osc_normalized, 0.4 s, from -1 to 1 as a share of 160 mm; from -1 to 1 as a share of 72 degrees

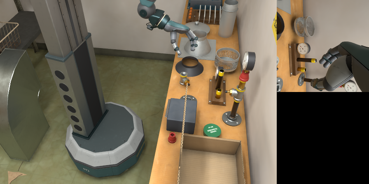R 538 -6 205, 48 -45 -75, 77 63 11, 43, tips 15 18 125, 21 76 125, 4 76 126. Base. Camera 757 -920 862, -32 64 -70, 91 40 -5

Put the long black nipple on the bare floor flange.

[0.534, 0.298, -0.071, -0.132, -0.016, 0.152, 0.09, 0.000, 0.000, 0.000, 0.000, 0.000, 0.000, 0.000, 0.000, 0.000, 0.000, 0.000, 0.000]
